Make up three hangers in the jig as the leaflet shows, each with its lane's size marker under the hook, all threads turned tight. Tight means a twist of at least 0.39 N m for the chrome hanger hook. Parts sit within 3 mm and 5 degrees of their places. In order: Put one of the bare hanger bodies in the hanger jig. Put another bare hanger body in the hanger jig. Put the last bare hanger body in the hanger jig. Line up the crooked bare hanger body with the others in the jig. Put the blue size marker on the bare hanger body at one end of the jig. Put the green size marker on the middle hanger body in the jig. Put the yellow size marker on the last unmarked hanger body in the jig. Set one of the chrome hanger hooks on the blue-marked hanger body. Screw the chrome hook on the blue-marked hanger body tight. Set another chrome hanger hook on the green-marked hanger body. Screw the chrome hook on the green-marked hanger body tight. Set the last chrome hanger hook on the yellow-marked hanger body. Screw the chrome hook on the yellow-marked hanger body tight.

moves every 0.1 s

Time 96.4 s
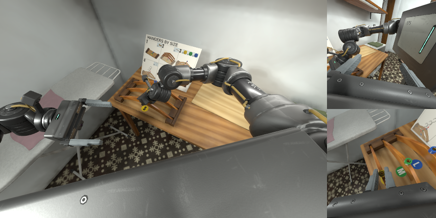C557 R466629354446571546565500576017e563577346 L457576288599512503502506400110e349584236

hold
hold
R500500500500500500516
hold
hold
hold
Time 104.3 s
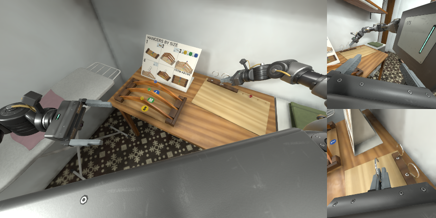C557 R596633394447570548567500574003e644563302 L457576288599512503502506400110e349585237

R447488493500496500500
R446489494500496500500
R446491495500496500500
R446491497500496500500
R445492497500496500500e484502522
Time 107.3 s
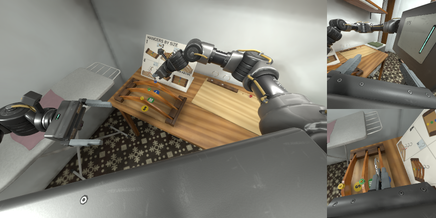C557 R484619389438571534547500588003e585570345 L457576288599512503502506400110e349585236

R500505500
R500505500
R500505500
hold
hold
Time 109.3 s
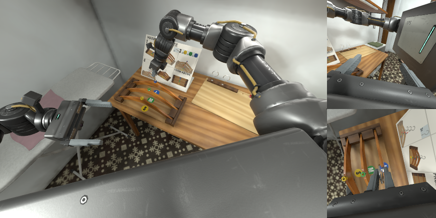C557 R484616389473595514547500588014e558549349 L457576288599512503502506400110e349585236

R503490499491500482500e441462491
R502491499491501484500e439472486
R502491499492501486500e436481481
R502494499494500489500e444490480
R500494500497500492500e457498483
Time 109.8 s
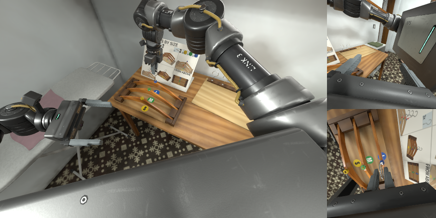C557 R486612388498600500548501588014e528536341 L457576288599512503502506400110e349585236

R500496500
hold
hold
R502501500500500500486
hold
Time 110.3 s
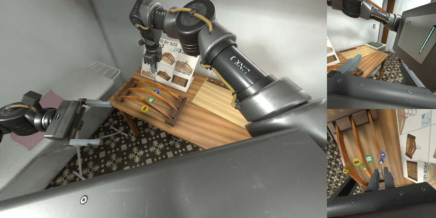C557 R486611388500600500548500588010e522536339 L457576288599512503502506400110e349585236

R500500500
hold
R500500500500502500500
R500500500500515500500e498500499
R500500500500531500500e501497500
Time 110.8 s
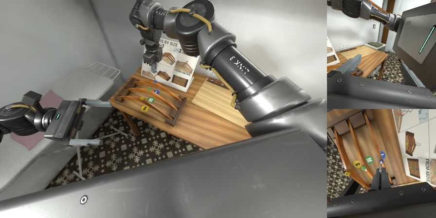C557 R486611388500600500561500580003e522536339 L457576288599512503502506400110e349585236

R500500500500542500500e502494500
R500500500500549500500e505493501
R500500500500552500500e503493500
R501500500500552500500e503493500
R501500500500552500500e503494500
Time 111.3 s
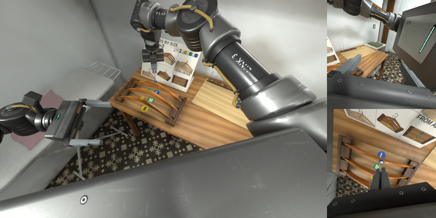C557 R486611388500600500600500501003e523533339 L457576288599512503502506400110e349585236

R501500500500553500500e502497500
R500500500500553500500e500500500
R500500500500553500500e500500500
R500500500500552500500e500500500
R501500500500552500500e500500500
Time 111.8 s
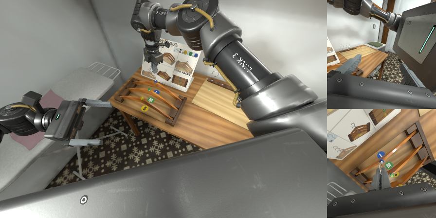C557 R486611388500600500558500418003e524532339 L457576288599512503502506400110e349585236

R501500500500552500500e500500500
R501500500500552500500e500500500
R501500500500552500500e500500500
R501500499500552500500e499501500
R501501499500553500500e499501500
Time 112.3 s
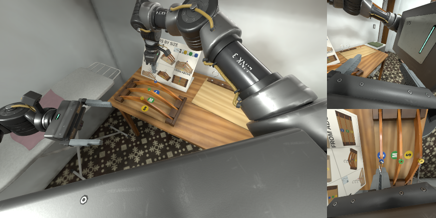C557 R486611388500600500466500406003e524532339 L457576288599512503502506400110e349585236

R501501500500553500500e500500500
R501501500500552500500e501499500
R501500500500552500500e501498500
R501500500500552500500
R501500499500553500500e499506501
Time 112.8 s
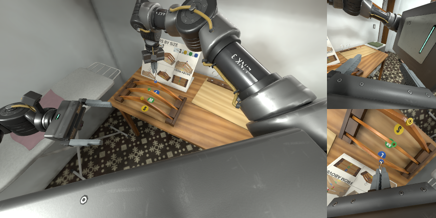C557 R486611388500600500403500475003e523533339 L457576288599512503502506400110e349585236

R500501499500552500500e500504501
R501500500500549500500
R501500500500531500500
R500500500500511500500
hold
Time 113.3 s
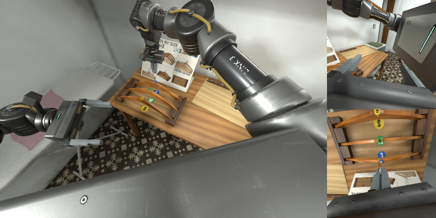C557 R486612388500600500405500531003e522535339 L457576288599512503502506400110e349585236

hold
R500500500500499500540
R500500500500497500540
R500500500500492500540
R500500500500485500540
R500500500500469500540
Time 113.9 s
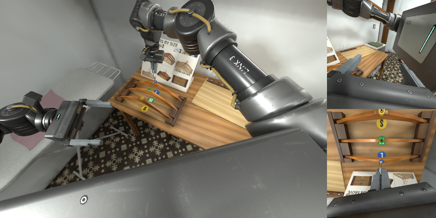C557 R486612388500600500402500519003e522535339 L457576288599512503502506400110e349585236

R500500500500453500540
R500500500500446500540
R501500500500444500537
R501499499500443500500
R500500499500444500500e501494499
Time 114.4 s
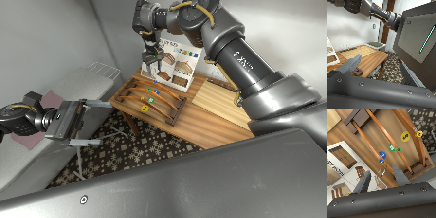C557 R486612388500600500428500431062e525529339 L457576288599512503502506400110e349585236

R500500500500444500500e501499500
R500500500499444500500e500501500
R500500500500443500500e500500500
R500500500500444500500e500500500
R500499500500444500500e501499500
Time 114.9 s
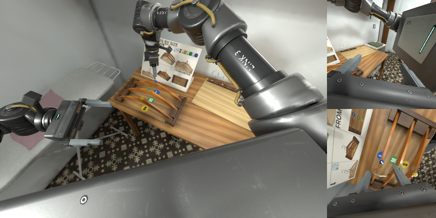C557 R486611388500600500523500403062e525529339 L457576288599512503502506400110e349585236

R500499500500444500500e500499500
R500500500500445500500e500500500
R500500500500444500500e500500500
R500501500500444500500e500500500
R500500500500443500500e500501500
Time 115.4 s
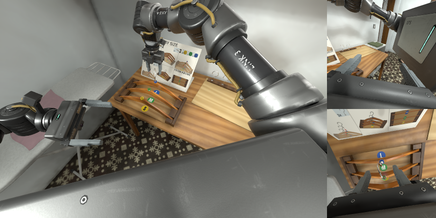C557 R486612388500600500596500471062e525528339 L457576288599512503502506400110e349585236

R500500500500444500500e500501500
R500500500500443500500e500501500
R500500500500444500500e501500500
R501500500500443500500e500499500
R501499500500444500500e501499500
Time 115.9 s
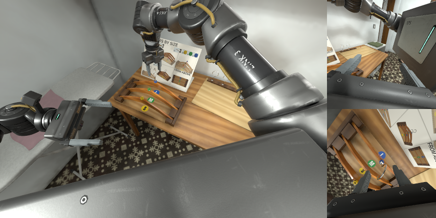C557 R486611388500600500573500568062e525528339 L457576288599512503502506400110e349585236

R500499500500443500500e501500500
R500500500500443500500e500500500
R500500500500444500500e499500500
R500500500500445500500e500500500
R500500500500446500460
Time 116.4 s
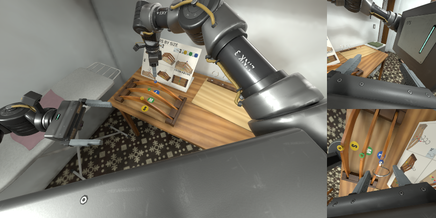C557 R486611388500600500479500598062e525528339 L457576288599512503502506400110e349585236

R501500500500454500460
R501499499500467500460
R500500499500481500460
R500500500500494500460
R500500500500500500470
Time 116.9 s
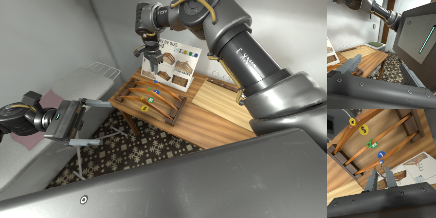C557 R486611388500600500432500574016e525525338 L457576288599512503502506400110e349585237

hold
hold
R500499500500503500500
R500499500500518500500e499509502
R500500500500536500500
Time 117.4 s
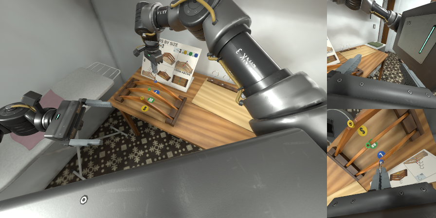C557 R486611388500600500441500581003e525526338 L457576288599512503502506400110e349585236

R500500500500549500500
R500500500500553501500
R500500499500555501500
R501500500500555500500e496507500
R500500500500555500500e499502500
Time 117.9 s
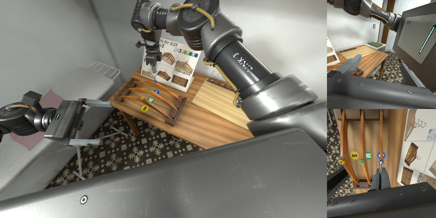C557 R486611388500600500533500595003e524532339 L457576288599512503502506400110e349585236

R500500500500556500500e500500500
R500500500500556500500e500500500
R500500500500556500500e500500500
R500500500500556500500e500500500
R500500500500555500500e500500500
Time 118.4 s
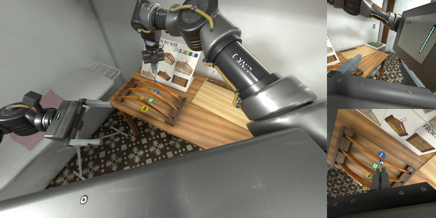C557 R486612388500600500598500520003e524532339 L457576288599512503502506400110e349585236

R500500500500556500500e500500500
R501500500500556500500e500500500
R501500500500555500500e500500500
R501500500500555500500e500500500
R500500500500556500500e500500500
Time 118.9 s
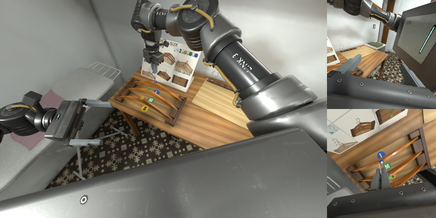C557 R486612388500600500568500427003e524532339 L457576288599512503502506400110e349585236

R500500500500556500500e498499499
R500500500500556500500e498499499
R500500500500556500500e500500500
R500500499500555500500e499502500
R501500499500555500500e499501500
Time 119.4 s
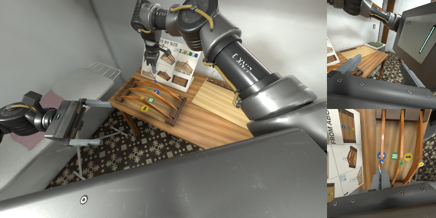C557 R486612388500600500473500404003e524533339 L457576288599512503502506400110e349585236

R501500500500556500500e500499500
R500500500500556500500e501499500
R500500500500555500500e498500499
R500500500500556500500e499502500
R500500500500555500500
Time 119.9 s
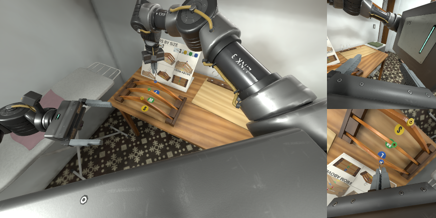C557 R486612388500600500403500474003e523533339 L457576288599512503502506400110e349585236

R500500500500552500500
R500500500500534500500
hold
R501500499
hold
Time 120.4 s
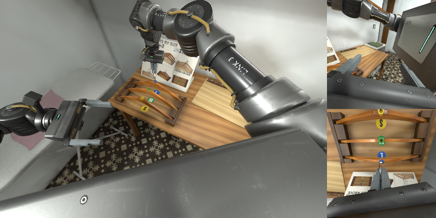C557 R486612388500600500403500524003e522536339 L457576288599512503502506400110e349585236

hold
R500500500500499500540
R500500500500497500540
R500500500500493500540
R501500500500486500540
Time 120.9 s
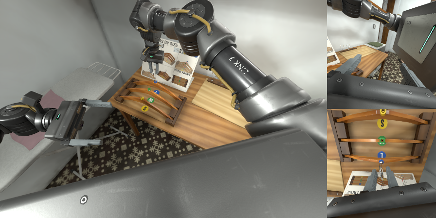C557 R486612388500600500402500519033e522536339 L457576288599512503502506400110e349585236

R501500500500469500529e506490501
R500499500500453500500
R500499500500446500500
R500500500500445500500
R500500500500444500500
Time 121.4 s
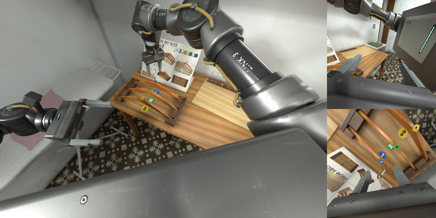C557 R486612388500600500419501442062e524530339 L457576288599512503502506400110e349585236

R500500500499443500500e502494499
R500499500500444500500e501499500
R500500500500444500500e501501500
R501500500500444500500e500500500
R500500500500444500500e499501500
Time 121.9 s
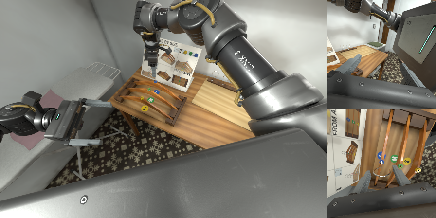C557 R486612388500600500510500400062e525528339 L457576288599512503502506400110e349585236

R500500500500445500500e499501500
R500500499500445500500e499501500
R500499500500444500500e501500500
R500500500500444500500e500500500
R500500500500444500500e500499500
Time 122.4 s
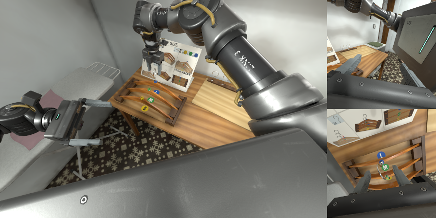C557 R486612388500600500590500457062e525529339 L457576288599512503502506400110e349585236

R500500500500443500500e501499500
R500500500500445500500e501500500
R501500500500444500500e500499500
R500499500500444500500e500500500
R500500500500443500500e501500500
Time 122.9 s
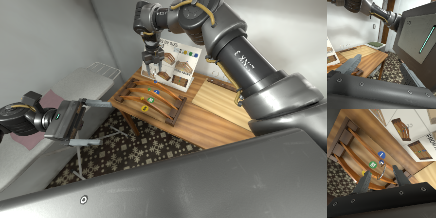C557 R486612388500600500583500556062e525528339 L457576288599512503502506400110e349585236

R500500500500443500500e501500500
R501499500500444500500e500499500
R501500500500444500500e502500501
R500500500500444500500e501503501
R500500500500443500500e499502500
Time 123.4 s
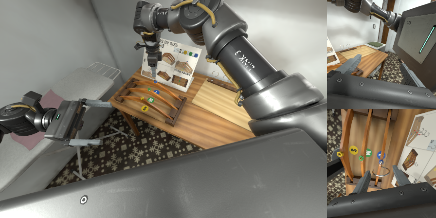C557 R486612388500600500493500600062e525529339 L457576288599512503502506400110e349585236

R500500499500446500460
R500500499500455500460
R500499500500467500460
R500499500500482500460
R501500500500494500460
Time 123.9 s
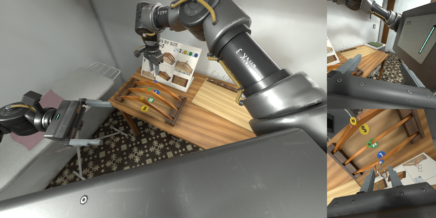C557 R486611388500600500429500571030e525525338 L457576288599512503502506400110e349585237

R500500500499500500469
R500500500
R500500500500500500500
R501500500500503500500
R501500500500519500500
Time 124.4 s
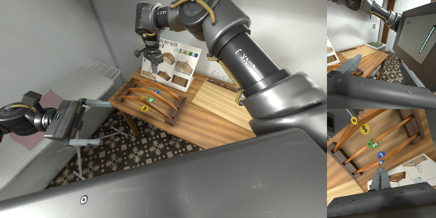C557 R486612388500600500430500572003e525526338 L457576288599512503502506400110e349585237

R500500500500537500500e500512503
R500500500500549500500
R500500500500554500500
R500500500500555500500
R500500499500556500500e499505501
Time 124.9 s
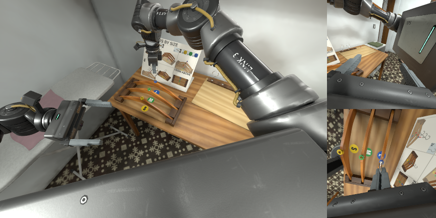C557 R486612388500600500509500600003e524532339 L457576288599512503502506400110e349585236

R500500499500557500500e500500500
R500500500500557500500e500500500
R501500500500557500500e500500500
R500500500500556500500e500499500
R500500500500556500500e500500500
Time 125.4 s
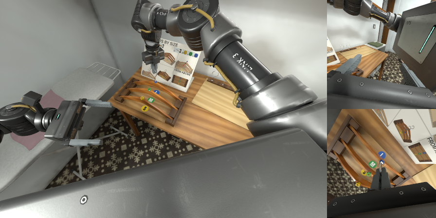C557 R486612388500600500590500543003e524532339 L457576288599512503502506400110e349585236

R500500500500557500500e500500500
R501500500500556500500e500500500
R501500500500556500500e500500500
R500500500500556500500e497501499
R500500500500557500500e497501499
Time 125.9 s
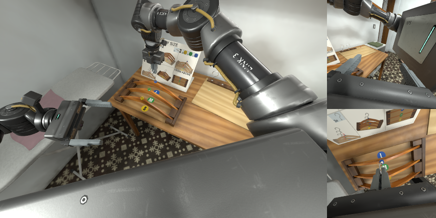C557 R486612388500600500582500443003e524533339 L457576288599512503502506400110e349585236

R500500500500556500500e498499499
R500500499500556500500e500499500
R500500499500556500500e500500500
R501500500500557500500e500500500
R501500500500556500500e500501500
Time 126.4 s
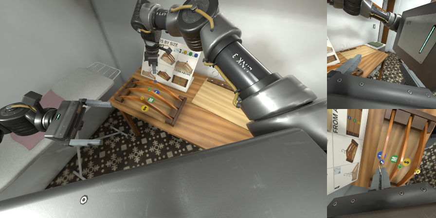C557 R486612388500600500493500400003e524533339 L457576288599512503502506400110e349585236

R500500500500557500500e499502500
R500500500500556500500e500500500
R500500500500557500500e500500500
R500500500500556500500e500500500
R500500500500556500500
